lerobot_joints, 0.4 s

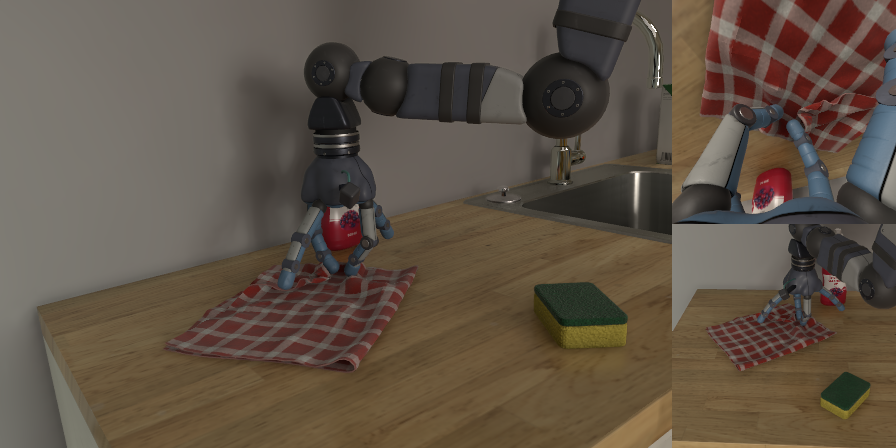R joints 56 10 97 0 -105 17, 202 -298 23, 1 -1 -100, 30 -95 2, 12, tips 0 -12 147, 113 0 130, 0 16 147, -114 0 129. Torso joints 544. Base. Camera 619 301 276, -55 -80 -26, -81 58 -7
{"j1.pos": 55.9, "j2.pos": 9.6, "j3.pos": 96.6, "j4.pos": -0.1, "j5.pos": -105.3, "j6.pos": 16.9, "grip.pos": 8, "thumb_x.pos": 0.0, "thumb_y.pos": -12.3, "thumb_z.pos": 146.8, "index_x.pos": 112.8, "index_y.pos": 0.1, "index_z.pos": 129.6, "middle_x.pos": 0.1, "middle_y.pos": 15.7, "middle_z.pos": 146.9, "ring_x.pos": -114.3, "ring_y.pos": 0.1, "ring_z.pos": 128.6, "t1.pos": 544.0, "forward.pos": 0.0, "left.pos": 0.0, "turn_left.pos": 0.0}

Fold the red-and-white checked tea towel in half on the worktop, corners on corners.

{"j1.pos": 55.8, "j2.pos": 10.5, "j3.pos": 94.6, "j4.pos": 0.5, "j5.pos": -103.8, "j6.pos": 16.4, "grip.pos": 8, "thumb_x.pos": 0.0, "thumb_y.pos": -12.3, "thumb_z.pos": 146.9, "index_x.pos": 114.1, "index_y.pos": 0.1, "index_z.pos": 128.3, "middle_x.pos": 0.0, "middle_y.pos": 16.0, "middle_z.pos": 147.6, "ring_x.pos": -114.4, "ring_y.pos": 0.1, "ring_z.pos": 128.5, "t1.pos": 544.0, "forward.pos": -0.1, "left.pos": 0.1, "turn_left.pos": 0.0}
